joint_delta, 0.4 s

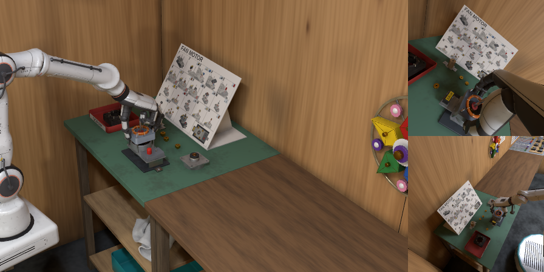R joints -2 0 116 -24 31 17, 626 15 104, 2 0 -100, 98 -17 2, 76, tips 21 16 177, 34 113 178, 10 113 178, -15 61 79, -31 59 72. Torso joints 366. Camera -601 -1577 1217, 61 62 -49, 72 -69 2

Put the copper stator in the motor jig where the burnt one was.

R500505507496486512485t502534495i499484498m499483496r500500500l501500500
